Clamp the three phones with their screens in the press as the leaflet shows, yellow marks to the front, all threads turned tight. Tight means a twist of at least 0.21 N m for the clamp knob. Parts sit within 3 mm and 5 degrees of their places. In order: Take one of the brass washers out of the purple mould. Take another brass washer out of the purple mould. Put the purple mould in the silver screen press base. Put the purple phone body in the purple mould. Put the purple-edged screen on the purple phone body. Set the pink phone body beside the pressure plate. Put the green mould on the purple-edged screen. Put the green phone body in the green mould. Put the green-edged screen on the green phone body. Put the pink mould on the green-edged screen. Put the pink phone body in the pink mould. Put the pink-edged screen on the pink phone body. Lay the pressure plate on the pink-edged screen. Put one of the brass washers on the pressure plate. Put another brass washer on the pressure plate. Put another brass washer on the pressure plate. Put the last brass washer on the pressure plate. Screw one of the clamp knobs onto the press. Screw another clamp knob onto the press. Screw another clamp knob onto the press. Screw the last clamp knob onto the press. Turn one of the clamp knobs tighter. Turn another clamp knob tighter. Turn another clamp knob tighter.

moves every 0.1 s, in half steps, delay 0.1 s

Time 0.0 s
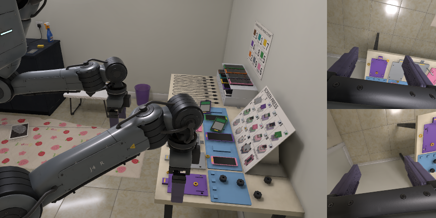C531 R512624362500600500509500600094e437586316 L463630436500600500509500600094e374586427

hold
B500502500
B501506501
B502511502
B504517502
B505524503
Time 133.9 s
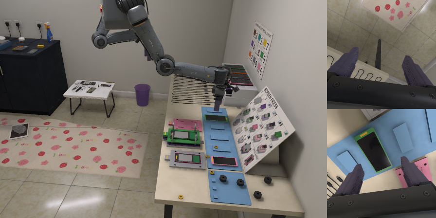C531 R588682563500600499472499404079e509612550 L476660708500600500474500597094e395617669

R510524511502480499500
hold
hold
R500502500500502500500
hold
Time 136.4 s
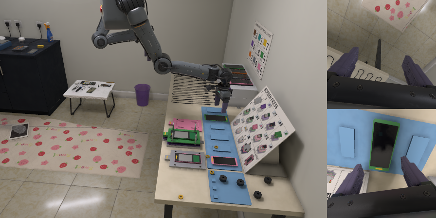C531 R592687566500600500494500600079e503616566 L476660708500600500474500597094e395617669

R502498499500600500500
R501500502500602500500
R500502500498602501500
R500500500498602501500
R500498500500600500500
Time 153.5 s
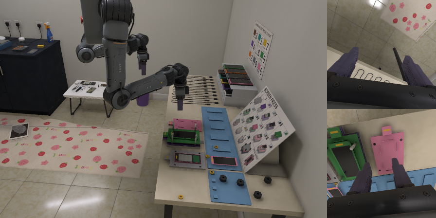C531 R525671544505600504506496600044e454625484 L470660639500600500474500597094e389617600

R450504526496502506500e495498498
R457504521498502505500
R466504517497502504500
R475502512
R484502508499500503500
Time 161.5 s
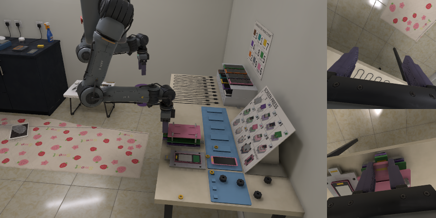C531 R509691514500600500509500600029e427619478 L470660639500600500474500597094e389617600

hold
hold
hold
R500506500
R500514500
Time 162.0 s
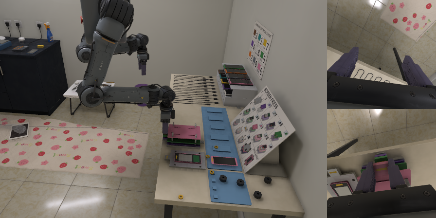C531 R508692514500600500509500600029e427619478 L470660639500600500474500597094e389617599

R502516499
R502514499
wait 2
R500500500
hold
R500500500500500500515
hold
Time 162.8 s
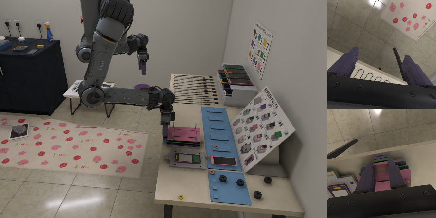C531 R509695514500600500509500600029e428619478 L470660639500600500474500597094e389617599

hold
hold
R500498500
R500486500
R500470500
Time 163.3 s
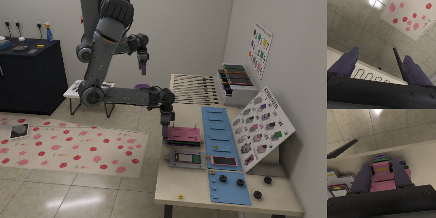C531 R509695514500600500509500600044e427619478 L470660639500600500474500597094e389617599

R500452500
R500442500
R500446500
R500458500
R498478501
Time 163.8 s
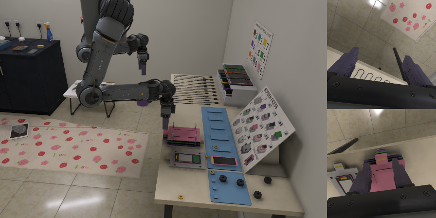C531 R509681514501600500509500600044e426618476 L470660639500600500474500597094e389617599

hold
R500500500
hold
R503500496500500500529
R514500478
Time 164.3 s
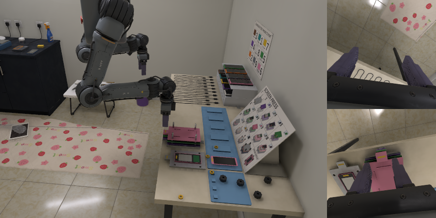C531 R509680513500600500509500600044e426618476 L470660639500600500474500597094e389617599

R528500453
R546500429
R553500412
R556500404
R557502402498500501500
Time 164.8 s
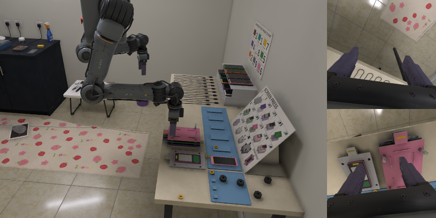C531 R521680494500600500509500600073e430621490 L470660639500600500474500597094e389617599

R557506406
R551514413
R537526438
R522534463
R510524484
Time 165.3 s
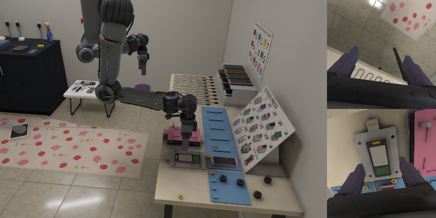C531 R532685475499600500509500600073e444625495 L470660639500600500474500597094e389617599

hold
hold
hold
R508520498500502500500
R514538498
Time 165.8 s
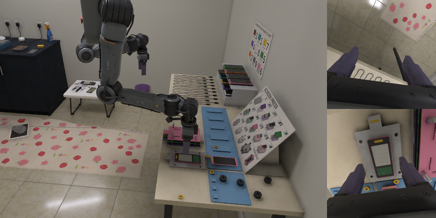C531 R532687474500600500509500600073e444625494 L470660639500600500474500597094e389617599

R519548498
R514552498
R508546498
R502536499
R500524500
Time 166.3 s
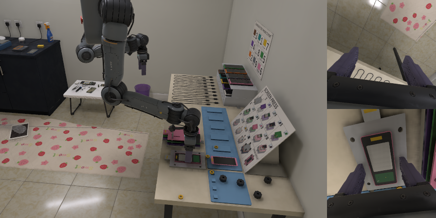C531 R536700473499600500510500600073e450625493 L470660639500600500474500597094e389617600

R502516499
R502508499
R500502500
hold
hold
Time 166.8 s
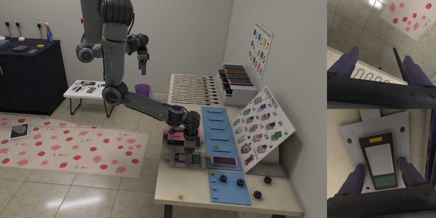C531 R536703473500600500510500600073e450625493 L470660639500600500474500597094e389617600

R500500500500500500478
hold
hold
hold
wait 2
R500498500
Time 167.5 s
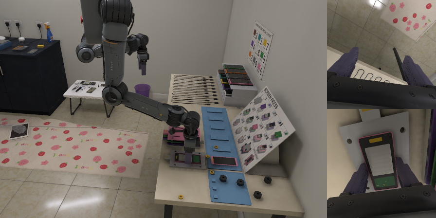C531 R536703473500600500509500600059e450625493 L470660639500600500474500597094e389617599

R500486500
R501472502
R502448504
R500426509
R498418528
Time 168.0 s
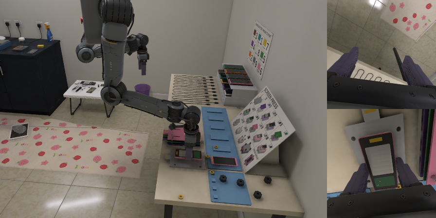C531 R536691474500600499509501600060e448625493 L470660639500600500474500597094e389617599

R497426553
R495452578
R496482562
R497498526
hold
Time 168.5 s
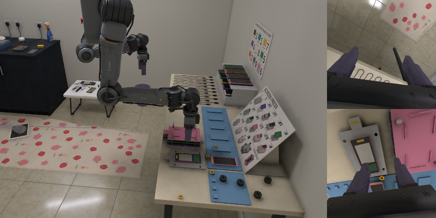C531 R535681488500600499510501600051e445625491 L470660639500600500474500597094e389617600

R500500500
R498500492500500500522
R494500474500498500500
R491504453500496500500
R488510439500494500500
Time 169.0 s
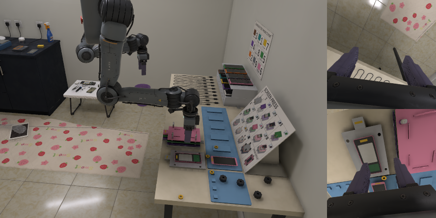C531 R534681482500600500508500600060e444625492 L470660639500600500474500597094e389617599

R490520447500494500500
R493530472
R497526490
R501512497
hold
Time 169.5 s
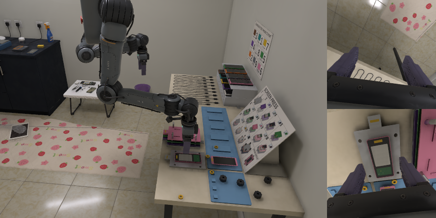C531 R532686475500600500505500600073e444625494 L470660639500600500474500597094e389617599

hold
hold
R506518499
R514538498
R517550498
R515552499
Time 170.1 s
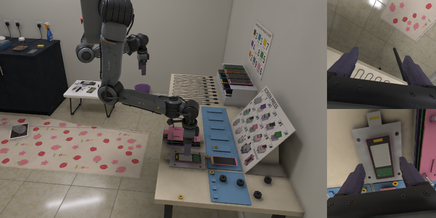C531 R534692474500600500505500600073e447625493 L470660639500600500474500597094e389617599

R509544500
R502534499
R500524500
R500516500
R502508499
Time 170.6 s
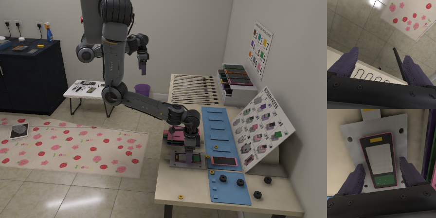C531 R536702474500600500505500600073e450625492 L470660639500600500474500597094e389617600

hold
R500500500
hold
R498500501500500500478
hold
R500500500
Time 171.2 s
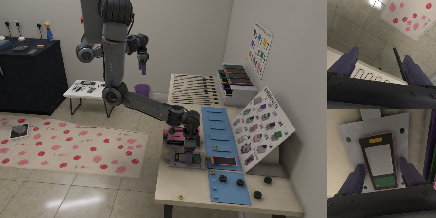C531 R536703474500600499505501600073e450625492 L470660639500600500474500597094e389617599

hold
hold
hold
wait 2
R500498500
R500488500
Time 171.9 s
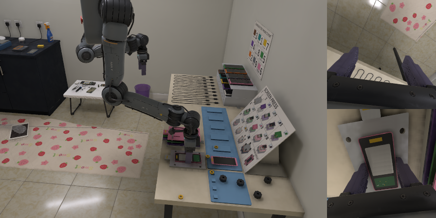C531 R536703474500600500505500600059e450625492 L470660639500600500474500597094e389617599

R500472500
R501448502
R500428509
R498420528
R497424548500502500500
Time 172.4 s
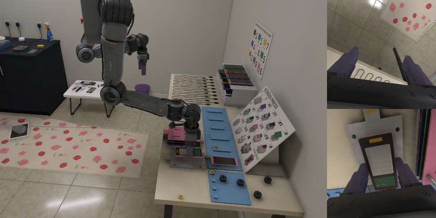C531 R536689476500600499505501600059e447625493 L470660639500600500474500597094e389617599

R495450573
R495478591501502502500
R495494600
R495502600502502499500
R492518590502502499500
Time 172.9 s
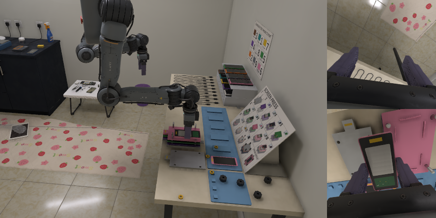C531 R535680498500600499507501600059e445625488 L470660639500600500474500597094e389617600

R493534572
R498542543
R502542517
R501526502
hold
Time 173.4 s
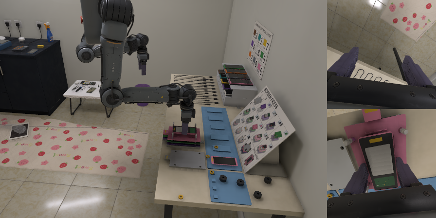C531 R534690512500600500508500600059e447625488 L470660639500600500474500597094e389617600

R500500500500502500500
hold
R500498500500500500500
R500500500
R499506498
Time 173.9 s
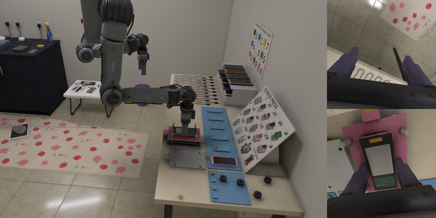C531 R534690511500600500508500600059e447625488 L470660639500600500474500597094e389617600

R499512498
R500512500
R500510500
R500506500
hold
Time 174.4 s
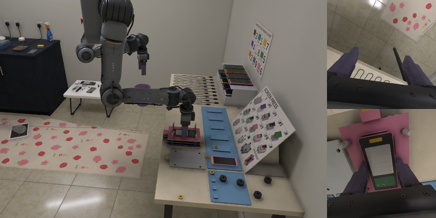C531 R534693511500600500508500600059e447625489 L470660639500600500474500597094e389617599

hold
R500500500
hold
hold
hold
R500500500500500500512
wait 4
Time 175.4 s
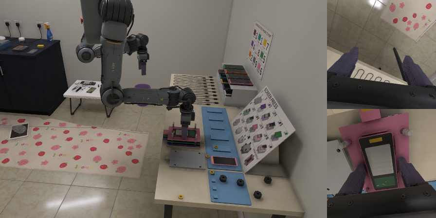C531 R534693511500600500508500600071e447625489 L470660639500600500474500597094e389617599

hold
R500492500
R500472500
R500452500
R500440500
R500446500
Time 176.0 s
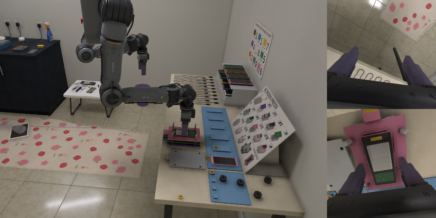C531 R533687511500600500508500600071e446625488 L470660639500600500474500597094e389617599

R500470500
hold
hold
R520502481
R543500461
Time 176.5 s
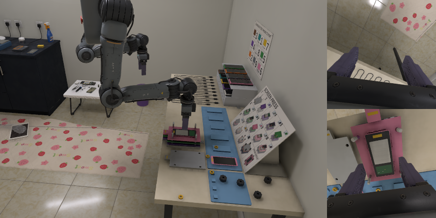C531 R534680511500600500508500600071e448625487 L470660639500600500474500597094e389617599

R565498442
R577500430
R583500422
R584500422
R583500422
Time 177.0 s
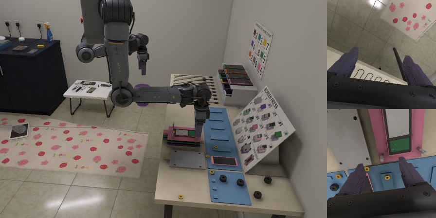C531 R553680493500600500508500600071e465625491 L470660639500600500474500597094e389617599

R582502425
R578508427
R573514434
R552524451
R529532473
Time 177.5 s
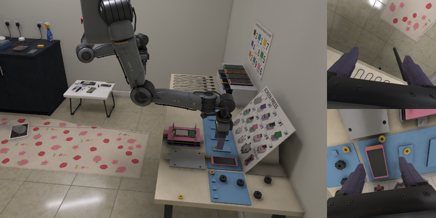C531 R574682474500600500508500600071e486621487 L470660639500600500474500597094e389617599

R508524489
R501508497
hold
R500500500
R503504501
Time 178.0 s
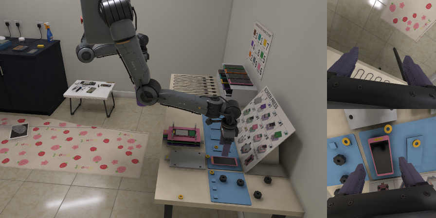C531 R577686471500600500508500600071e488620486 L470660639500600500474500597094e389617599

R506520499
R513538498
R514552498
R515556499
R509550500
